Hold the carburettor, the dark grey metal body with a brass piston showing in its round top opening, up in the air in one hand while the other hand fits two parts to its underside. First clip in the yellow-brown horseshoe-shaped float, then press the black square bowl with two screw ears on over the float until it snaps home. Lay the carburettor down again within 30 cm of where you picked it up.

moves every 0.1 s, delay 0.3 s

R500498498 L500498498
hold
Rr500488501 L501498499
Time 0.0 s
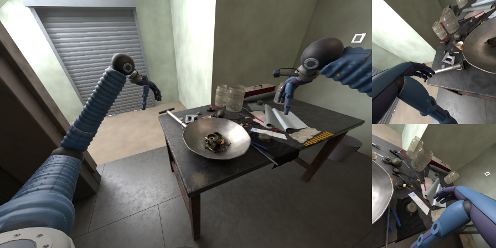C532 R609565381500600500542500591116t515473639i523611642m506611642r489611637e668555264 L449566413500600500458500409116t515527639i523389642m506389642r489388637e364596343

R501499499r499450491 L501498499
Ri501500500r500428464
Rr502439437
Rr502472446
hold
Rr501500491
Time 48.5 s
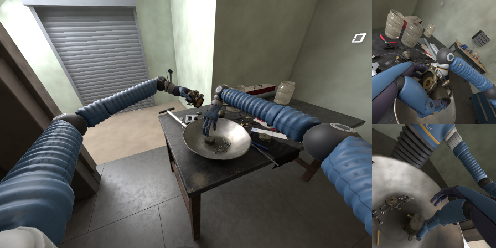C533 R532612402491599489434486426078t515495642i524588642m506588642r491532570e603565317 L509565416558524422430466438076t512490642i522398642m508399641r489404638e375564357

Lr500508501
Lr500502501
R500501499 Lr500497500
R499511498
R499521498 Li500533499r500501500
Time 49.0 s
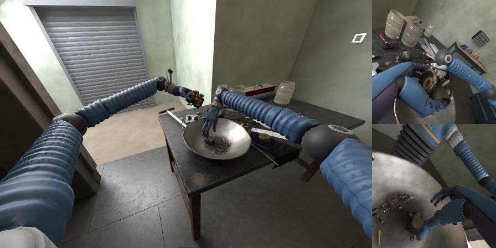C533 R532615402491599489434486427078t515495642i524588642m506588642r491532570e603567317 L509565416558524422430466438076t512489642i522398642m508399641r489404637e375564357

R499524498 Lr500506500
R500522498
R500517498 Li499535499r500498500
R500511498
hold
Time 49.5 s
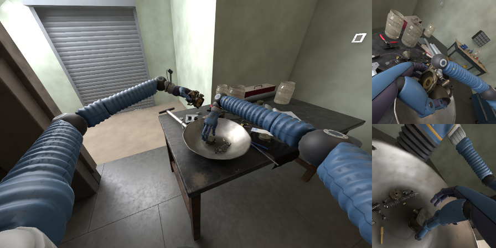C533 R532623402491599489434486426078t515495642i524588642m506588642r491532570e602571317 L509565416558524422430466438076t512489642i522398642m508399641r489404638e375564357

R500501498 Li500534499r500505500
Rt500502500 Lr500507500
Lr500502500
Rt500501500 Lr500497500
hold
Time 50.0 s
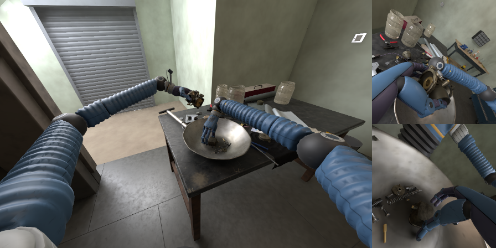C533 R532628402491599490434486426079t515494642i524588642m506588642r491532570e602574317 L509565416558524422430466438076t512489642i521398642m508399641r489404638e375564357

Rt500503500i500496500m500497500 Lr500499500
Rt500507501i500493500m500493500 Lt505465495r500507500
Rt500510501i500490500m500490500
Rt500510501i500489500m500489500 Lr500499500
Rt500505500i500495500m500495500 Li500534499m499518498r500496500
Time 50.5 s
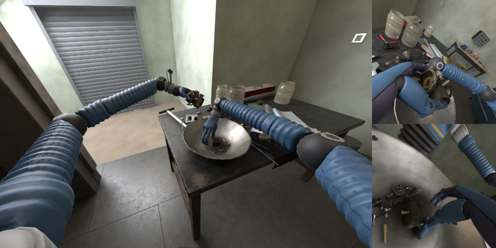C533 R532628401491599489434486426073t515498642i524586642m506586642r491532570e602574317 L509565416558524422430466438076t512489642i521398642m508398641r489402638e375564357

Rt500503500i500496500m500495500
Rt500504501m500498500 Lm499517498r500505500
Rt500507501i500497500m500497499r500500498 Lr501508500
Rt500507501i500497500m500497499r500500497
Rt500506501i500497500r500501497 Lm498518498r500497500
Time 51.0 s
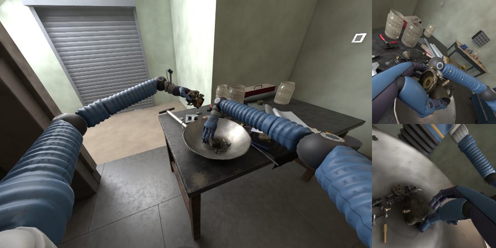C533 R532628401491599489434486426049t515510644i524575642m506574642r491532570e602574317 L509565416558524422430466438077t511490642i522398642m508398641r489401638e375564357

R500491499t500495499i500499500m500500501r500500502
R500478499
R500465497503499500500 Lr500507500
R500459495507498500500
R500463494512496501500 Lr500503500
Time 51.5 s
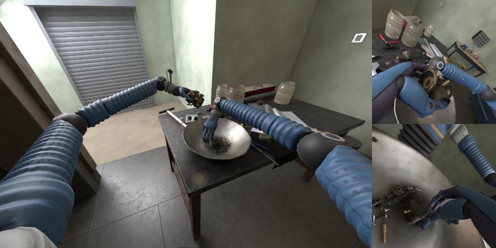C533 R532626402491599489434486426042t515514645i524571642m506572642r491532569e602573317 L509565416558524422430466438077t511490642i522398642m508398640r489402638e375564357

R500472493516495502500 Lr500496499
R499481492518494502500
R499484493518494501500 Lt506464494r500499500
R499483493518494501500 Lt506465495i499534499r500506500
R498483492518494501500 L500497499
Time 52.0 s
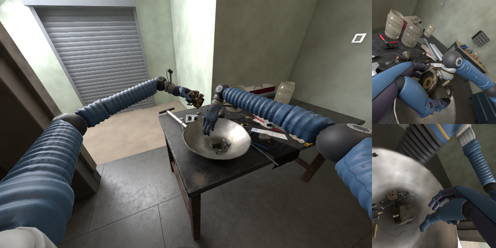C533 R531610401489599508438500421045t515511644i524571642m506572642r491532571e610564314 L509565416558524422430466438076t511490642i522398642m508398640r489402637e375564357

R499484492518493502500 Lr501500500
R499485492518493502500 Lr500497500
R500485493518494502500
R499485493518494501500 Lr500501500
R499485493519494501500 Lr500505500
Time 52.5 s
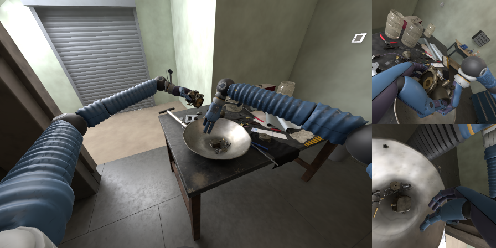C533 R530603399486592536447523419046t515511644i524571642m506572642r491532571e624560308 L509565416558524422430466438076t512490642i522399642m508399640r489404637e375564357

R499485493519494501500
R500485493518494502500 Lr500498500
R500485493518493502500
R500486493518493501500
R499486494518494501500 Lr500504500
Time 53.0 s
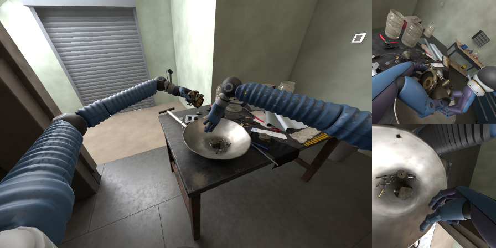C533 R529595398479575563455549426046t515511644i524571642m506572642r491532571e635559300 L509565416558524422430466438076t512489642i522398642m508399640r490404637e375564357

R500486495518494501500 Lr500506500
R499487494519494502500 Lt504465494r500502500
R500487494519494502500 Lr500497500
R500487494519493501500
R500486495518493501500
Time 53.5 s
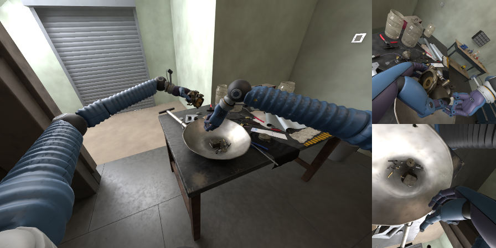C533 R528586396468548582462573443046t515511644i524571642m506572642r491532571e643561293 L509565417558524422430466438076t512489642i522398642m508399640r489404637e375564357

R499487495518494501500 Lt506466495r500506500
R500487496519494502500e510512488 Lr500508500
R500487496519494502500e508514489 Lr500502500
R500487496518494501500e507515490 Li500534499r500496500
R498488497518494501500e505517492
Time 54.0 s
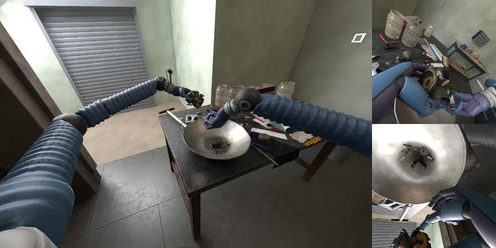C533 R527579395458521588465586463046t515511644i524571642m506572642r491532571e651567286 L509565417558524422430466438076t511488642i522397641m508398640r489402637e375564357

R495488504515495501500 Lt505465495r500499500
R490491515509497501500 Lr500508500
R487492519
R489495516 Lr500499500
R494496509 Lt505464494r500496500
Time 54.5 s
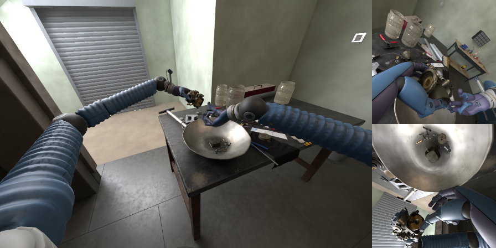C533 R524571396448491585466593489046t515511644i524571642m506572642r491532571e654573281 L509565417558524422430466438076t512489642i522398641m508398640r489401637e374564357

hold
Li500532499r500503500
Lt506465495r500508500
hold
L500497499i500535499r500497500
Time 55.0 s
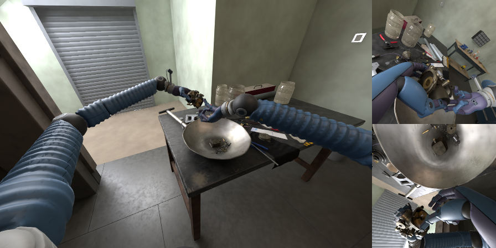C533 R521570402448490585466593490046t515511644i524571642m506572642r491532571e649573286 L509565417558524422430466438076t511489642i522398641m508398640r489401637e375564357

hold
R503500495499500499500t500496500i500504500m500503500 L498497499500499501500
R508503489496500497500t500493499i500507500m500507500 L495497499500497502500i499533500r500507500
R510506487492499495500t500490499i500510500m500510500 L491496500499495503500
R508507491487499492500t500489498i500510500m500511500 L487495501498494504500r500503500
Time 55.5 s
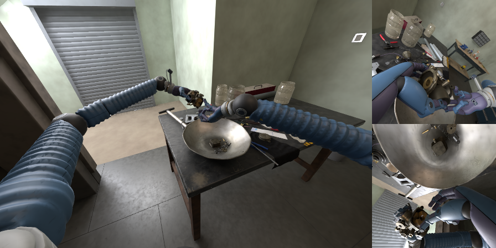C533 R521570402448490585466593490046t515511644i524571642m506572642r491532571e649573286 L509565417558524422430466438076t511490642i522398641m508398640r489402638e375564357

R506508496484499490500t500490498i500509500m500509500e494473509 L484496503497493505500i500534499r500496500
R505508498483499490500i500506500 L483496503497492505500
R506507498484499490500 L484496502497492505500t505464494r500498500
R507508498484499489500 L484497502497492506500i500533499r501508500
R507508498483499489500 L485496503498492505500
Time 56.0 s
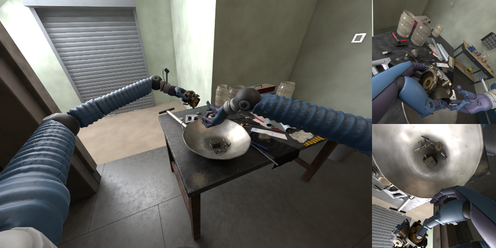C532 R525576398447514584478593471074t515497642i524586642m506587642r491532571e650565286 L503565419564525427439458432076t512490642i522398642m508398640r489402638e369562354

R506507499483499490500 L486495502498493505500i500534499r500502500
R505508499483500490500 L488496501498494504500r500496500
R505509499484500489500 L490496501498495503500
R505509499484499489500 L492497501499495503500r500501500
R505508500484499490500 L494496500499496503500t506465495r500508500
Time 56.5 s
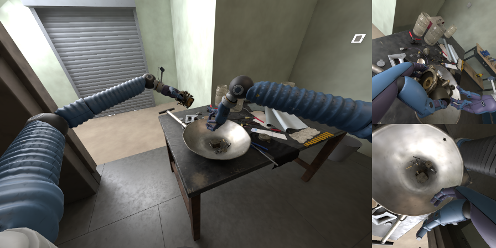C532 R528583398450544575494584446077t515496642i524588642m506588642r491532571e645554292 L496565421570527435452450428076t511489642i522399641m508399640r490404638e363559349

R505509500483500490500 L496496499
R505509500484500489500 L497497499500499501500r500499500
R505510500484499489500 L498497499500499501500r500496500
R505510500484499490500 L499497499500499501500
R505510500484500490500 Li499533500r500505500
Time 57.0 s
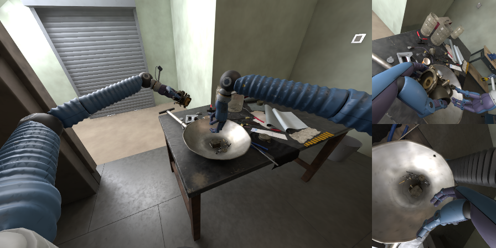C532 R531591397462575554510562422077t515495642i524588642m506588642r491532571e634547301 L492565422574529439460446426076t512489642i522399641m508399640r490405638e360557346

R504510500484500489500 Lt505465495r500508500
R504510500484499489500e461490520 L500496498
R504511500484499489500e459483518 Li500534499r500496500
R505510500484500490500e458485517
R504510500484499490500e456497518
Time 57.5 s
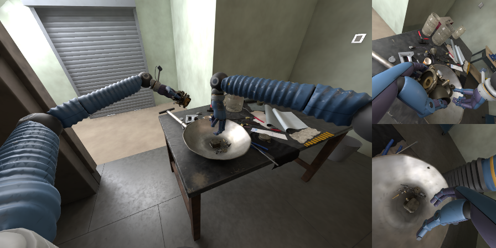C533 R535598396477593528520533408077t515495642i524588642m506588642r491532571e619543309 L491565422574529440462445426076t512489642i522398642m508398640r489405638e359557346

R504512500484499490500e453500518 Lr500508500
R503514500484499490500e442484517 Lr500508500
R504513500487499491500e441473512
R503514500491500493500e448484510 Lr500496499
R503516499495500496500e465501509
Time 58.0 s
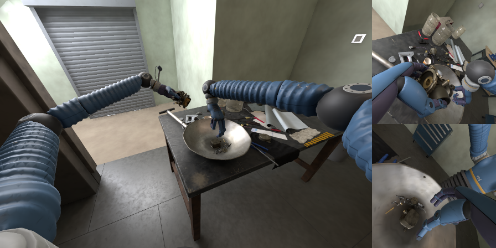C533 R538606395495600498525500403077t515495642i524588642m506588642r491532571e600537317 L492565422574530440462445426076t512489642i522398641m508398640r489404638e359557346

R502514499e482513507
R502510498e493517506 Lr500505500
R501503498 Lr500508501
R500500498 Lr500503500
Lr500497500
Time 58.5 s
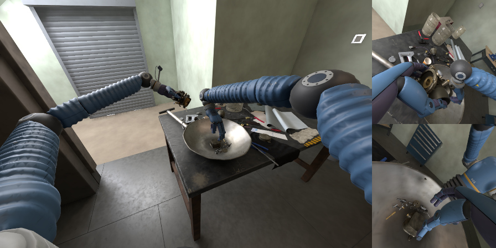C533 R540614395503599486525486404077t515495642i524588642m506588642r491532571e582529320 L492565422574529440462445426077t512489642i522398641m508398640r489401637e360557346

hold
R500500498
R501510498e495518505 Lr500506500
R501520498e497530506 Lr500509500e502500503
R501526498e499534506 Lr500502500
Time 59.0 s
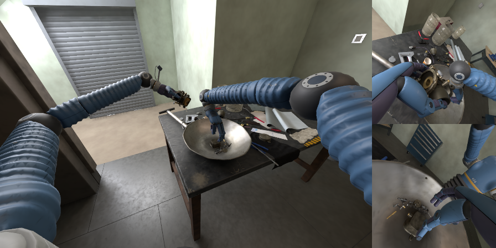C533 R539615395503599486525486404077t515495642i524588642m506588642r491532571e583530321 L492565422574529440462445426077t512490642i522398641m508398640r489401637e360557346

R500523499e496532506 Lr500496500
R500517498e494527506
R500510498e494520504 Lr500499500
R501504498 Lr500508500
R501502498
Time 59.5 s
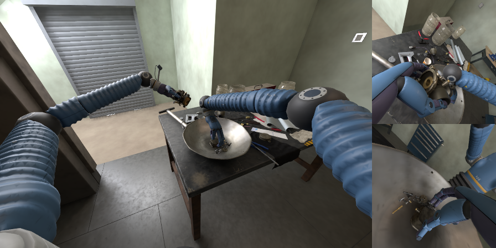C533 R539626395503599486525486404077t515495642i524588642m506588642r491532571e584540322 L492564422574530440462445426076t512490642i522398641m508398640r489402637e360556346

Lr500499500
Lr500496500
hold
Ri500496500m500496500 Lr500503500
Ri500493500m500493500 Lr500508500
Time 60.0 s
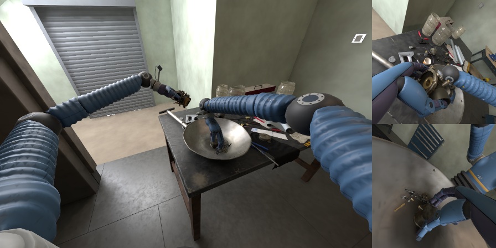C533 R539628395503599486525486404078t515495642i524588642m506588642r491532571e585544322 L492565422574529440462445426076t512490642i522399641m508399640r489403638e360556346

Ri500490500m500490500
Ri500489500m500490500 Lr500497500
Rt500505501i500499500m500499499
Rt500507502i500501500m500501499r500500498
Rt500510502i500500499m500499499 Lr500507500
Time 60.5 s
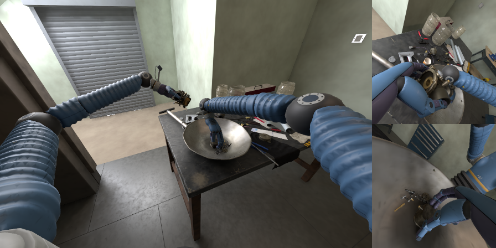C533 R539628395503599486525486404071t515495642i524581642m506581642r491532571e585544322 L492565422574529440462445426076t512490642i522399641m508399640r489405638e360556346

Ri499497500r500500497
Rt500506501i499496500m500496500 Lr500502500
Rt500508502i499495500m500495500 Lr500496500
Rt500509502i500494499m500494499r500501499
Rt500510502i500494499m500494499r500501499 Lr500501500
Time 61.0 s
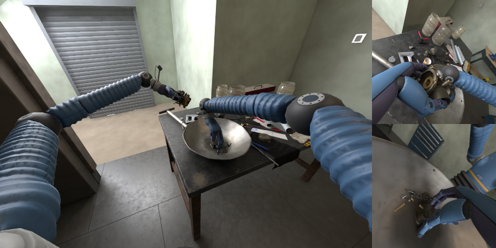C533 R539628395503599486525486404063t515500643i524578642m506578641r491532568e585544322 L492565422574529440462445426076t512489642i522399641m508399640r489405638e360556346

Rt500511502i500493499m500493499r500501499 Lt506465495r501508500
R500497499t500512502m500493498r500500499
R501490499t500513502i499492499m500492498r500500499 Lr500498500
R501481498t501514503r500500499e489489502
R501475498t501515503i499491499m499491498e488483501
R500475498t501516502i499491498r500500499e487486502 Lr500504500
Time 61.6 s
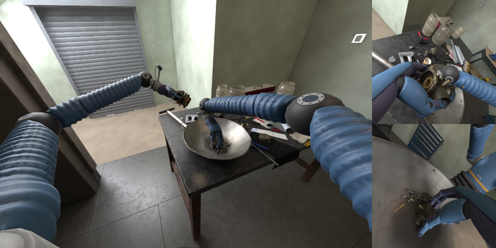C533 R539628395503599486525486404061t515501643i524577642m507577642r491533566e585544322 L492565422574529440462445426076t512490642i522399641m508399640r490405638e360556346

R500481498t501517502i499490498m500490497e488492502 Lr500507500
R500486499e489497502 Lr500503500
R500492498t501519503i499489498m500489497r500500499e491501502 Lr500497500
Re492505503
Rt501521502i499488497m499488496 Lt504464494r500499500
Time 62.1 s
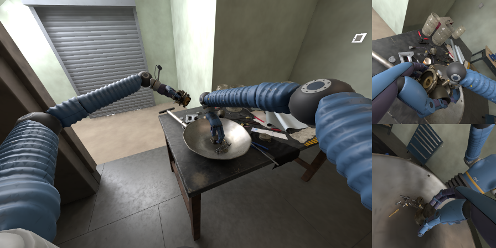C533 R540618395503599486525486404060t515502643i524577642m506577642r491533565e584534321 L492565422574529440462445426076t513489642i522398641m509398640r489404638e360556346

Rt501522502i499487497m499487496 Lt504465495r500508500
hold
Rt501524503i499486497m500486496r500501499 Lt505465495r500500499
Rt501526503 Lr500496499
hold
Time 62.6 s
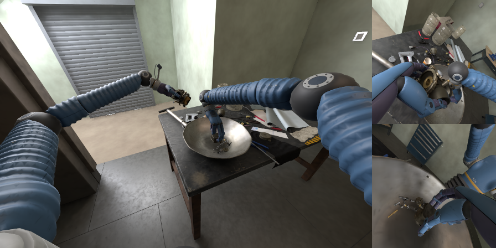C533 R539616394503599486525486404059t515503643i524577642m506577642r491533564e583531320 L491564421574529440462445426076t512489642i522398641m509398640r489403638e359556345

Rt501527502i498484496m500485495r500500499 Lr500499500
Rt501528502m500484495 Lt506465495r500505501
hold
Rt501531502i499483496m499483494 Lr500502500
Lr500497500
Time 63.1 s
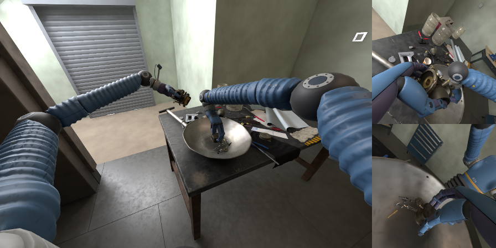C533 R539616394503599486525486404058t515504644i524577642m506577642r491534563e583531320 L491564421574530440462445426077t511490642i522398641m509398640r489401637e359556345

R500492498501500501500t502533502i499482496m499482494r500501499e497506502
R499481498503500502500e506505500 Lr500499500
R498475498506500506500t503535502i498481496m500481494e517503497 Lr500508500
R497480498510500510500t503536501i498480495m500480493e527506495
R496484499512500513500e531505492 Lr500499500
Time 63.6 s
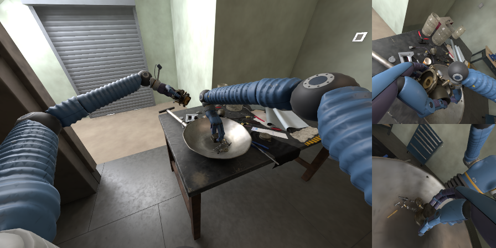C533 R539615394503599487525486404058t514504644i524577642m506577642r491534562e584531320 L491564421574529440462445426077t512490642i522398641m509398640r489402638e360556345

R495484500513501514500t502538501i498478494m499479493r500500499e530502491 Lr500496500
R494483500513501514500e528498489
R493485499513500514500t502540501m499478492 Lr500504500
R493483499513500514500t502540500i498477494m500477492 Lt505465495r501508500
R494485499513500515500t502541500i498476494r500500499
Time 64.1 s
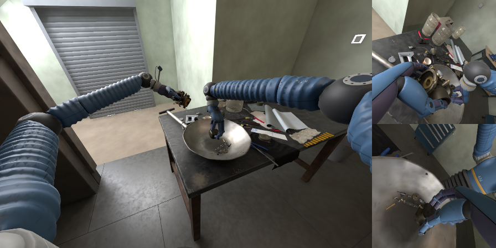C532 R536607396485599504525508404058t515504644i524577643m506577642r491534561e600531316 L492565422574530440462445426076t512490642i522398641m509398640r489403638e359557346

R495486499513501515500t502542499i497475493m499476491 Lr500497500
R495486500513501514500t503544499i497475493m499476491
R494486500513500514500
R493486499513500514500t503546500i498474493m500475491r500501499 Lr500507500
R494486499513500514500t503547499
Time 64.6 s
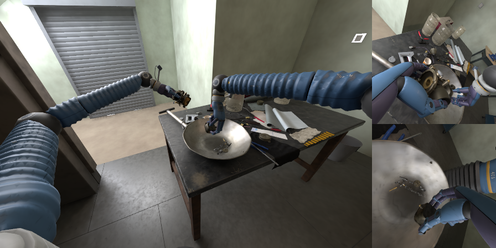C533 R531599398462588527519536409057t514505644i524577643m506577642r491534560e617530308 L491565422574530440462445426076t512490642i522399641m509399640r490404638e359556346

R494486499513500514500t503548499i498473492m499474490 Lr500502500
R494487500513500514500t503549498i497472492m499473490 Lr500496500
R493487500513501514500e518517490
R493488500513501514500t504551497i497471491m499472489 Lt505464494r500501500
R493487500514500514500 Lt505465495r500508500
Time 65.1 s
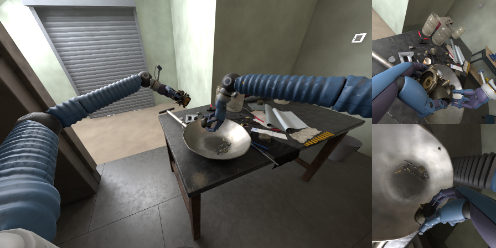C533 R527593399444570544508558419057t514506645i524578643m507578642r491535559e631535301 L491565422574529440462445426076t512490642i522398641m508399640r489405638e359556346

R493488501514500514500
R493488501513500514500 Lr500499500
R492488501513500514500 Lr500496499
R492488501513501514500
R491487500513501515500 Lr500503500
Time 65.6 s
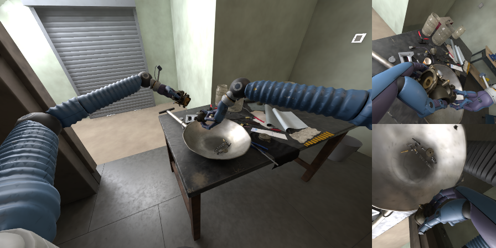C533 R521585401430538560488577437056t515507645i523578643m506578642r491535559e642545294 L491565422574530440462445426076t512490642i522399641m508399640r489405638e359557346

R492487501514500514500 Lr500507500
R492489502514500514500 Lr500504500
R490489503513500513500 Lr500497500
R486490507510500511500
R481490513506500506500
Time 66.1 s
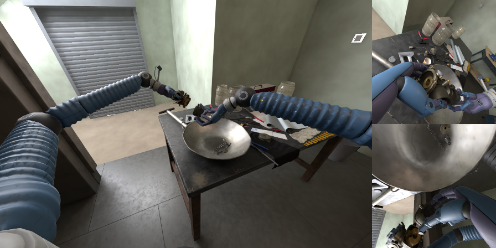C533 R517578403425509565469583454056t515507645i523578643m506578642r491535559e647560290 L491565422574530440462445426076t512489642i522398641m509398640r489403637e359557346

R481492514 Lr500507500
R485493511501501501500
R492496506 Lr500502500
Lr500496500
hold
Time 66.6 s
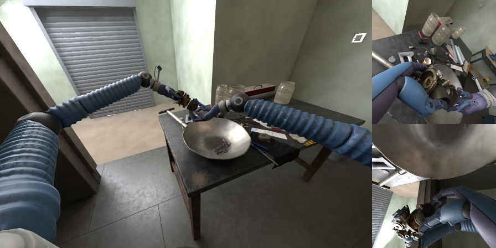C533 R509572408425485565455583468056t515507645i523578643m506578642r491535559e642571294 L491565422574530440462445426077t512490642i522398641m509398640r489401637e359556346

R501497498 Lm497518499r501500500
Lr501508500
hold
Lr500498500
hold
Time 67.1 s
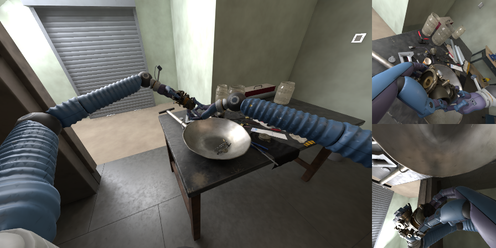C533 R506571410426484565454583469056t515507645i523578643m506578642r491535559e640571295 L491565422574530440462445426077t512489642i522398641m508398640r490402638e359557346

R501497499
Lr500504500
Rt503550497i497470491m500471489r500501499 Lr500507500
Lr500503500
Lr500497500
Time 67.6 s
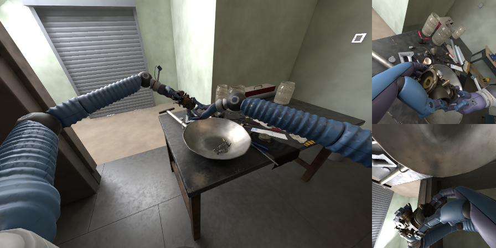C533 R506571411426484565454583469056t515507645i523578643m506578642r491535559e640571295 L491565422574529440462445426077t512490642i522398641m508398640r490402638e359557346

R500497499
R496496503499499500500 Lt505464494r500499500
R492494507498498500500 Lr500507500
R489493509
R489493509 Lr499500500
R490494509e485496512 Lr500496500
R489493509e484496512
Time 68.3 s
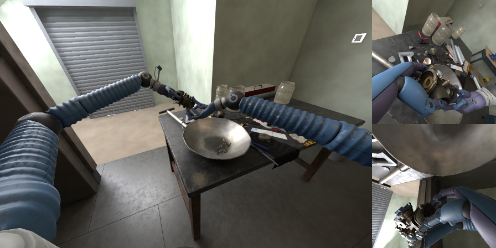C533 R505571412425485564455583467057t514506645i523578643m506578642r491536558e637571297 L491565422574530440462445426076t512489642i522398641m508398640r490403638e359557346

R487492511 Lt506466495r500504500
R486491512t503555496i498472491m499473489 Lt506464494i499533501m498518501r500508500
R485491513
R484490512 Lr500499500
R485491510501500500500
